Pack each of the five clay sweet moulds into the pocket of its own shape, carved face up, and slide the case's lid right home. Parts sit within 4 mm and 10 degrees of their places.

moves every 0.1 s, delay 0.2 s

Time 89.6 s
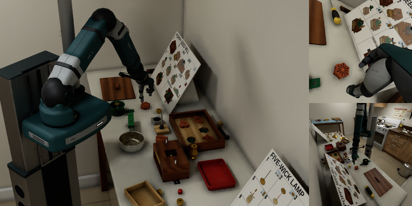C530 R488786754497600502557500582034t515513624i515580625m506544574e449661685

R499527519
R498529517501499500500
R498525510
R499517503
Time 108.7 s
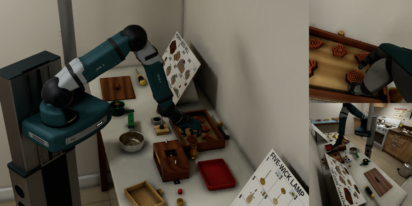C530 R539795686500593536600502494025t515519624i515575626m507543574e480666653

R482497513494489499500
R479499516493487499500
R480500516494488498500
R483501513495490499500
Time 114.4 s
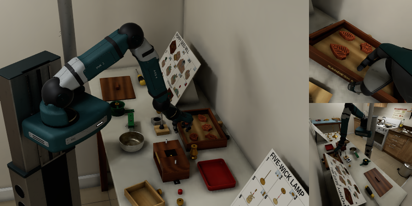C530 R530799700495597524598500520024t515518624i515571626m507544566e477667661

Rm500500502
Rm500500502
R500499500m500500502
R500494500
R499489500
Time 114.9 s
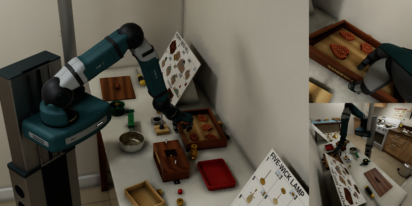C530 R530799700495597524598500520022t515521625i515573626m506544572e477667661

R499487499
R497488499
R495490500501501500500
R492492500
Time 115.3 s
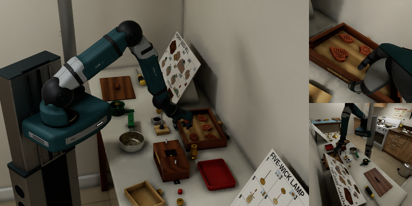C530 R530795700495597524598500520022t515521625i515573626m506543574e475664661

R486494499501500500500
R480495499502501500500
R469495499504501501500
R462494499505501501500
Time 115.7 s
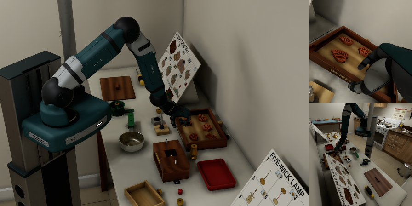C530 R526792700495596526598500520022t515521625i515573626m506543574e473660660

R463495499504501501500
R471496500503501501500
R484498501502500501500
hold
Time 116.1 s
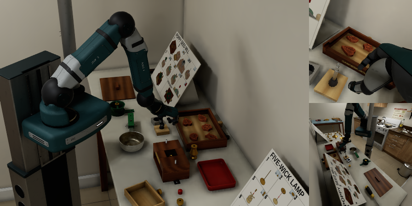C530 R512789699495595532598499518022t515521625i515573626m506543574e468656661

hold
R499500500
hold
Rt500497501i500504501m500500504
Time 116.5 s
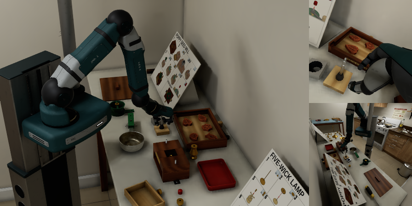C530 R508789699494594533598500518022t515521625i515573626m506543574e467655662

Rt499487502i500515502m499502520
Rt500476501i501525500m498522542
Rt500472498i505526498m498555545
Rt500479497m499553529
